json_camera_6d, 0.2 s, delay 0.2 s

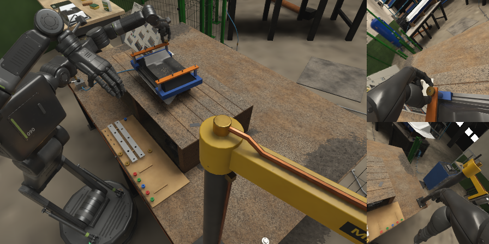R -247 -112 747, 5 69 72, 94 21 -26, 96, tips 15 -12 123, 21 106 124, 4 106 125, -13 107 122, -28 104 102. L -109 -508 1445, 5 68 73, -45 67 -59, 7, tips 5 -31 125, 26 -61 126, 6 -45 75, -10 -41 66, -22 -40 60. Base. Camera 1090, -5 -69 -73
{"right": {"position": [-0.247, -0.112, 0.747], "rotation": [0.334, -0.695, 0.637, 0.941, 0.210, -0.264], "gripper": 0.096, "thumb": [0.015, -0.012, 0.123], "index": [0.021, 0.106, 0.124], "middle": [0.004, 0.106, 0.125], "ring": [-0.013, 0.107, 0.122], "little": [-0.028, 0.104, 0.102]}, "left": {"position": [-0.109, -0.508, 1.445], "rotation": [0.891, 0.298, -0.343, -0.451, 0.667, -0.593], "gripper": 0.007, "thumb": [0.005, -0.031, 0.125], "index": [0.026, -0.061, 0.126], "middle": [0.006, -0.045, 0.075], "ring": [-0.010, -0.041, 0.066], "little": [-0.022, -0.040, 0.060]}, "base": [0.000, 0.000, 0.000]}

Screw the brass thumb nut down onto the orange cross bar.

{"right": {"position": [-0.246, -0.112, 0.747], "rotation": [0.334, -0.694, 0.637, 0.941, 0.210, -0.264], "gripper": 0.096, "thumb": [0.015, -0.012, 0.123], "index": [0.021, 0.106, 0.124], "middle": [0.004, 0.106, 0.125], "ring": [-0.013, 0.107, 0.122], "little": [-0.028, 0.104, 0.102]}, "left": {"position": [-0.109, -0.508, 1.445], "rotation": [0.890, 0.298, -0.344, -0.452, 0.666, -0.593], "gripper": 0.005, "thumb": [-0.002, -0.032, 0.125], "index": [0.032, -0.060, 0.126], "middle": [0.006, -0.045, 0.075], "ring": [-0.010, -0.041, 0.066], "little": [-0.021, -0.040, 0.060]}, "base": [0.000, 0.000, 0.000]}
